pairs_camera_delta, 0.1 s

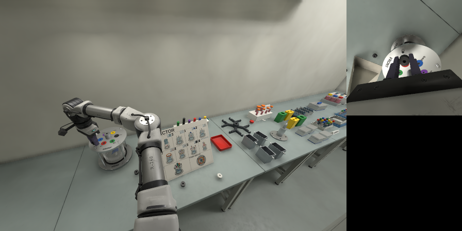R -432 147 634, 1 83 56, -89 -25 38, 26. Base. Camera 698, 0 -83 -56

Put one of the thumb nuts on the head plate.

position x=-2 y=+4 z=-2 grip=-26 | base forward=+0 left=+0 turn_left=+0.0
